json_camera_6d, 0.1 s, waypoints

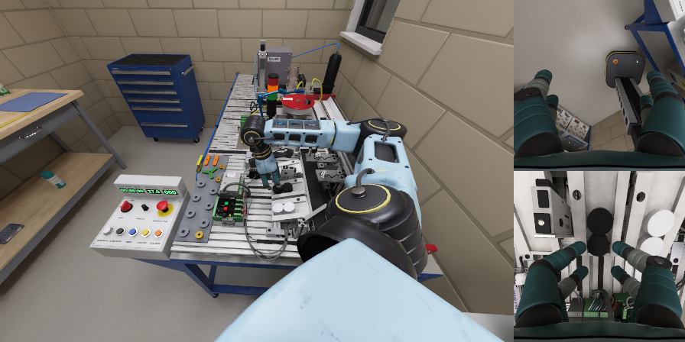R 62 37 624, 32 67 67, -2 71 -70, 31, tips 19 -24 131, 19 24 131, -19 24 131, -19 -23 131. L -444 235 144, 0 70 72, 70 -51 50, 112, tips 19 66 131, 19 -66 131, -19 -66 131, -19 66 131. Base. Head -46 46. Camera 572, 0 -70 -72
{"right": {"position": [0.062, 0.037, 0.624], "rotation": [0.949, -0.209, -0.237, -0.019, 0.711, -0.703], "gripper": 0.031, "thumb": [0.019, -0.024, 0.131], "index": [0.019, 0.024, 0.131], "middle": [-0.019, 0.024, 0.131], "ring": [-0.019, -0.023, 0.131]}, "left": {"position": [-0.444, 0.235, 0.144], "rotation": [-0.716, -0.500, 0.486, 0.698, -0.514, 0.499], "gripper": 0.112, "thumb": [0.019, 0.066, 0.131], "index": [0.019, -0.066, 0.131], "middle": [-0.019, -0.066, 0.131], "ring": [-0.019, 0.066, 0.131]}, "base": [0.000, 0.000, 0.000], "head": [-0.799, 0.800]}

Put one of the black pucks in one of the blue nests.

{"right": {"position": [0.074, 0.059, 0.647], "rotation": [0.949, -0.209, -0.237, -0.019, 0.711, -0.703], "gripper": 0.031, "thumb": [0.019, -0.023, 0.131], "index": [0.019, 0.024, 0.131], "middle": [-0.019, 0.023, 0.131], "ring": [-0.019, -0.024, 0.131]}, "left": {"position": [-0.443, 0.235, 0.144], "rotation": [-0.716, -0.501, 0.485, 0.698, -0.514, 0.499], "gripper": 0.112, "thumb": [0.019, 0.066, 0.131], "index": [0.019, -0.066, 0.131], "middle": [-0.019, -0.066, 0.131], "ring": [-0.019, 0.066, 0.131]}, "base": [0.000, 0.000, 0.001], "head": [-0.802, 0.794]}
